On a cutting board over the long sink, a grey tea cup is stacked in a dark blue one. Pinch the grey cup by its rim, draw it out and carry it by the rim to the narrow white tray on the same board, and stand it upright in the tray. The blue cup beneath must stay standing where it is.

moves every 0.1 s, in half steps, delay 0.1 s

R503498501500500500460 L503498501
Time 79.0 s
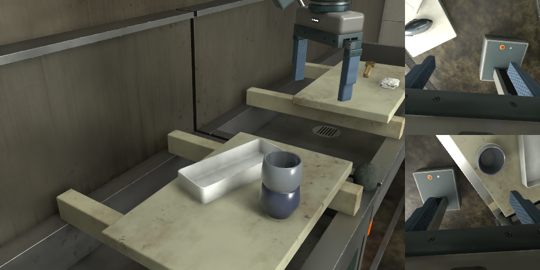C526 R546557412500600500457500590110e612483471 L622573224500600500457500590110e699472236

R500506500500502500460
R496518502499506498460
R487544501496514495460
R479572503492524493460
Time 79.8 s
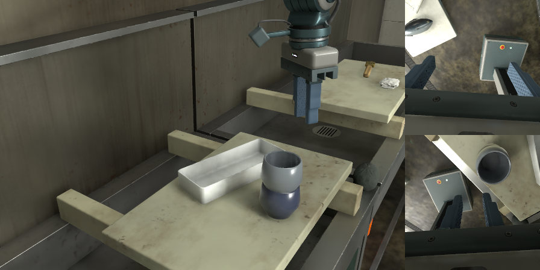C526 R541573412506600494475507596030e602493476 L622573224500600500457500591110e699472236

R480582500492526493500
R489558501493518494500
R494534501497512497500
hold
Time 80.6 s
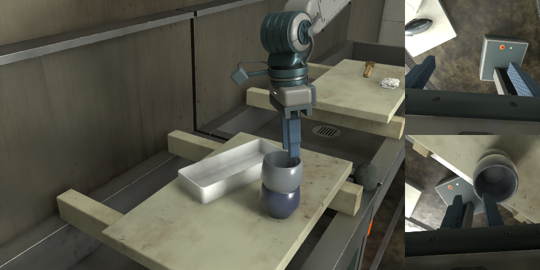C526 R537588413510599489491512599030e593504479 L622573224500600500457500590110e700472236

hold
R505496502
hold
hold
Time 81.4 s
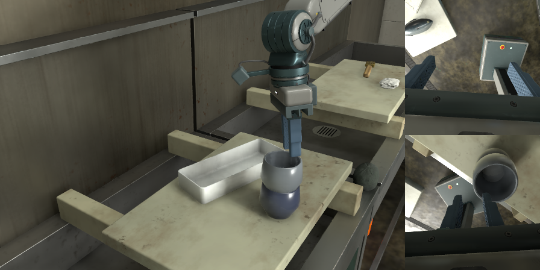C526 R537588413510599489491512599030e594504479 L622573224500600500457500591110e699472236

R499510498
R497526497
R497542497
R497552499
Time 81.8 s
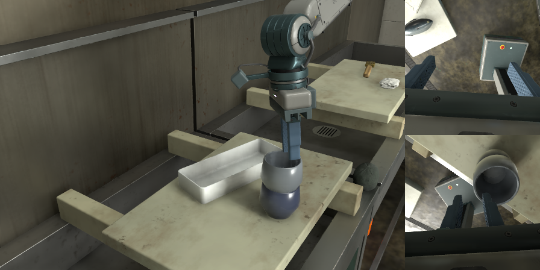C526 R537590412510599489491512599030e593504479 L622573224500600500457500590110e699472236

R497552499
R500546500
R502534499
R503522501
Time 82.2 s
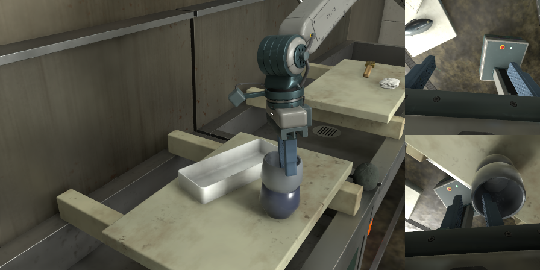C526 R536598412510599489491512599030e589507478 L622573224500600500457500591110e699472236

R504512500
hold
hold
R503498501500500500470
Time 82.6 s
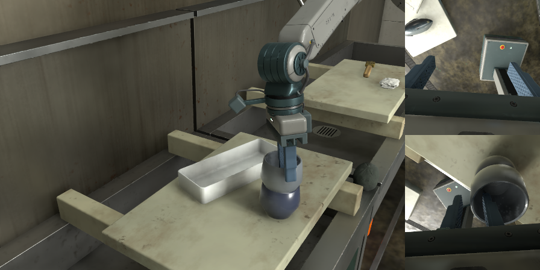C526 R536601412510599489491512599030e588508478 L622573224500600500457500591110e699472236

hold
hold
hold
hold
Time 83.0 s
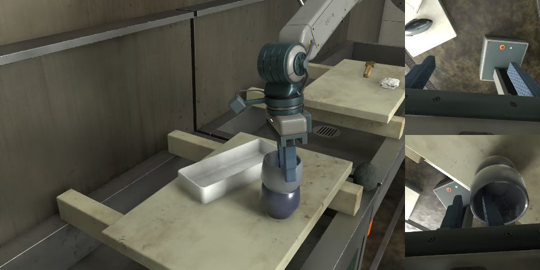C526 R536601412510599489491512599026e588508478 L622573224500600500457500590110e699472236

hold
hold
hold
hold
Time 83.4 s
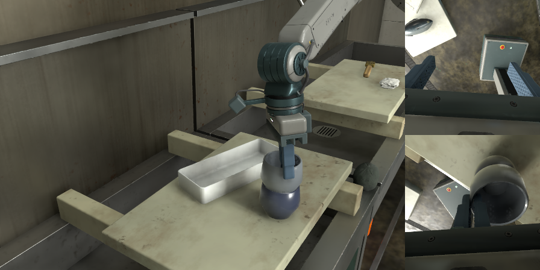C526 R536601412510599489491512599005e588508478 L622573224500600500457500590110e699472236

hold
R502490499
R502482499
R501466502
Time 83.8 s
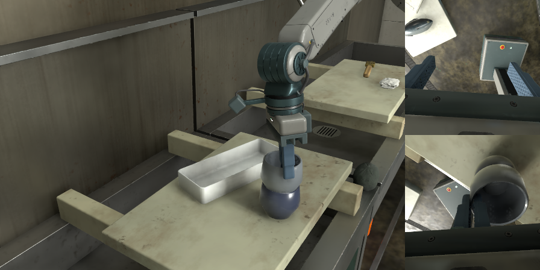C526 R536601412510599488491512599005e588508478 L622573224500600500457500590110e699472236

R496454506
R481448520500510500500
R462450537500520500500
R439462554500532500500
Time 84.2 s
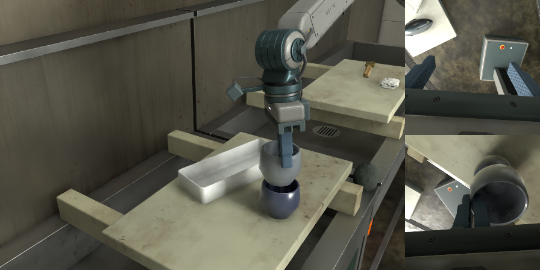C526 R534594414510599488493512599005e590506478 L622573224500600500457500591110e699472236

R423476571500538500500
R410490581500544500500
R403502586500546500500
R403514586503548501500
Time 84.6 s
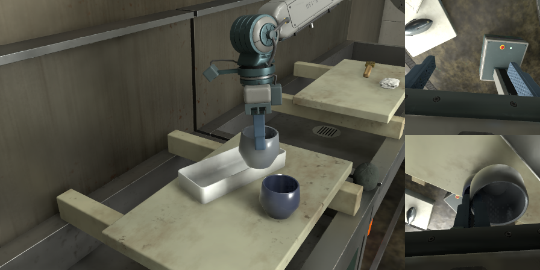C526 R522591425507599486514513598005e590510481 L622573224500600500457500590110e700472236

R406526583503546501500
R417536573503544501500
R430542563501538502500
R449538548501530502500
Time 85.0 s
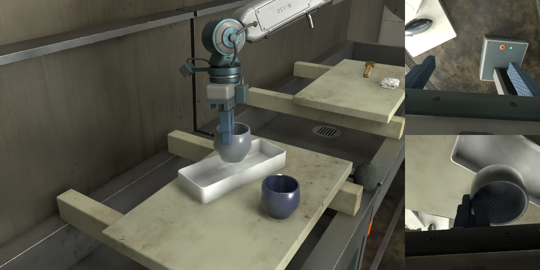C526 R507596437504599485538513591005e585512478 L622573224500600500457500591110e700472236

R467530533501522502500
R484518518
R494506507
hold
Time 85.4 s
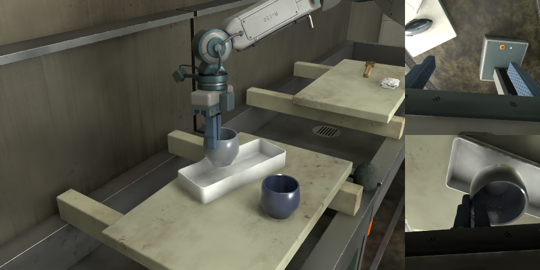C526 R501601443502599484549513586005e581514476 L622573224500600500457500591110e700472236

hold
hold
hold
hold
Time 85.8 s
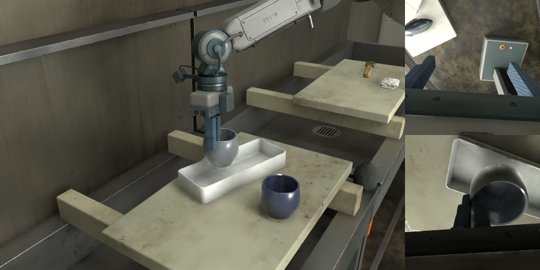C526 R500601443501599485549513586005e581514476 L622573224500600500457500590110e700472236

hold
R505494497
hold
hold
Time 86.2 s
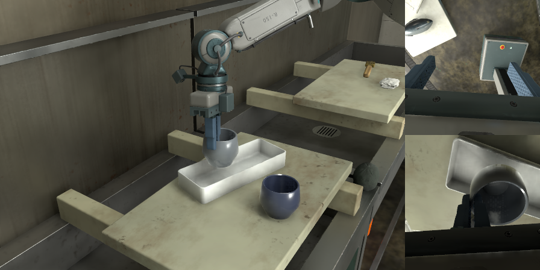C526 R501601443501599485549513586005e581514476 L622573224500600500457500590110e700472236

hold
hold
R504510500
R504522500
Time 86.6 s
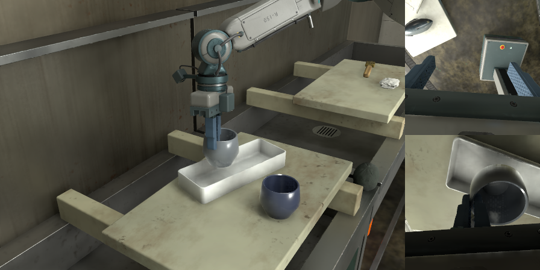C526 R501601443501599485549513586005e581514476 L622573224500600500457500591110e700472236

R504538500
R504544500502502499500
R504544500
R504540500
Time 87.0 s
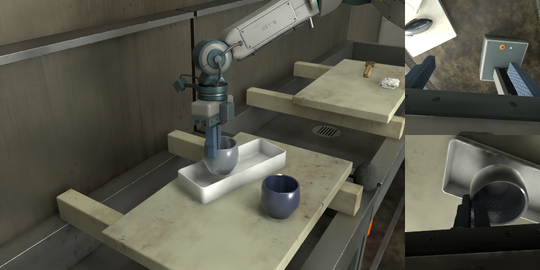C526 R501607443502599485549512586005e580515475 L622573224500600500457500591110e700472236

R504532498
R504526498
R504518498
R504510500
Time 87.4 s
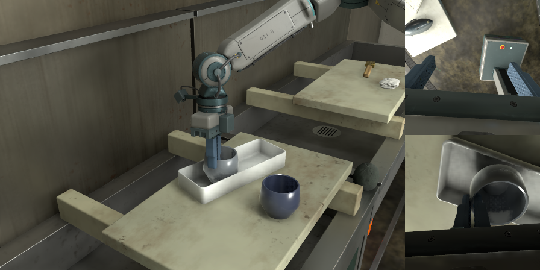C526 R501614443502599485550512586005e577517474 L622573224500600500457500591110e700472236

hold
R504500500
hold
hold
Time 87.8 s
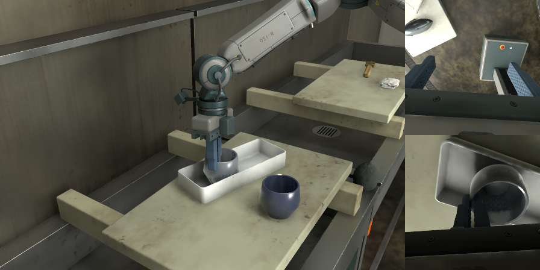C526 R501614443502599486550512586005e577517474 L622573224500600500457500590110e700472236

R502500499498500501540
hold
hold
hold
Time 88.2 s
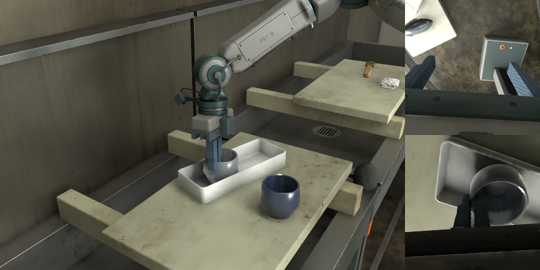C526 R501614443502599486550512586005e577517474 L622573224500600500457500591110e700472236

L502498499
hold
R504496500
hold
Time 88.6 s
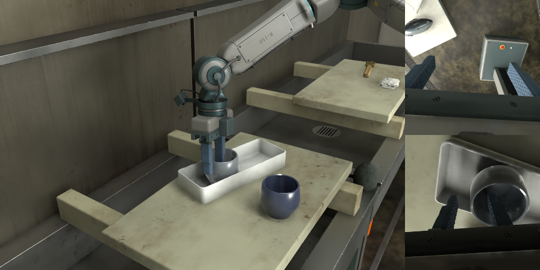C526 R501615443502599485550512586045e577517474 L622573224500600500457500591110e700472236

R504494500
R503486501
R503472501
R503446501
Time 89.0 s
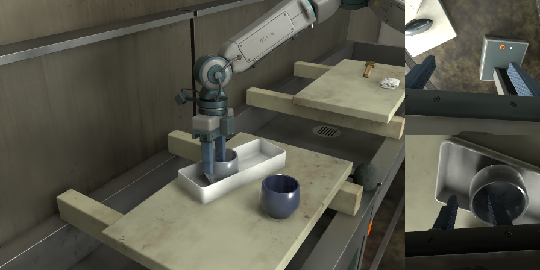C526 R501614443502599485550512586045e577517474 L622573224500600500457500591110e700472236

R503420503
R503396503
R504384505
R503398503
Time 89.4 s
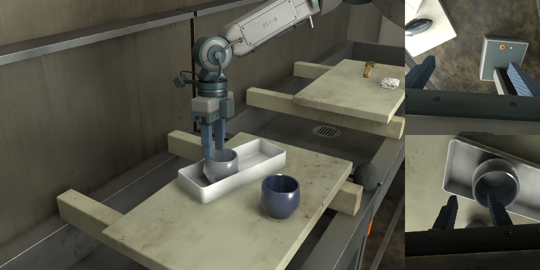C526 R501602443501599485550513586045e581515476 L622573224500600500457500590110e700472236

R503420503
R503452501
hold
hold
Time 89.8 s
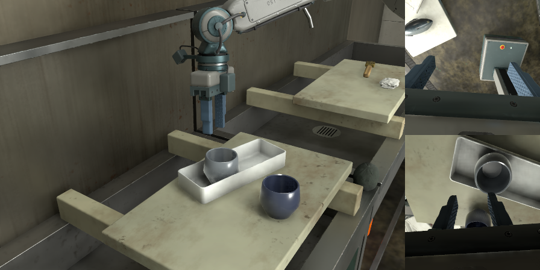C526 R501590444501599485550512586045e584511476 L622573224500600500457500591110e700472236

hold
hold
hold
hold
